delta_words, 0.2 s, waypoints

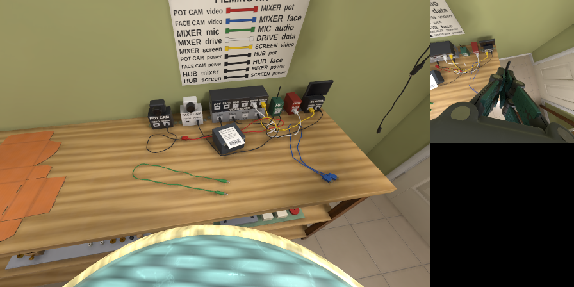R 592 30 519, 15 90 41, 94 0 -33, 3. Base. Head 3 48. Camera 635, 0 75 67, 100 1 0

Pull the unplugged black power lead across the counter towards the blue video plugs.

R left 16 up 17 away 14 tipaway 2 cw 5 tipright 1 close 2 B500500500
